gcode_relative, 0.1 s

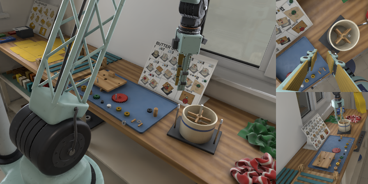R 674 11 224, 0 -2 -100, -71 -70 2, 38. Base. Camera -148 -395 716, 67 53 -53, 65 -76 7

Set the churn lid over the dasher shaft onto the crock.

G91 G1 X2.1 Y23.9 Z-4.3 A-0.1 B0.1 C-2.2 S37.6
